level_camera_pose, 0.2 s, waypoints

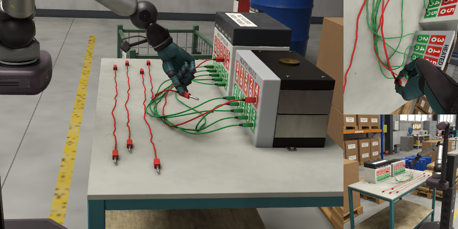R 53 438 1335, 34 72 -60, 53 38 76, 1, tips 15 36 123, 20 59 124, 7 45 62, -10 43 56, -22 42 51. Base. Camera 574, 2 36 93, 100 -5 0
R513610584534572440553538576001t500500500i500500500m500500500r500500500l500500500 B500500500

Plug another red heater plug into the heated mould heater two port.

R518605586549567445540540583000t502516495i499483493m500499501
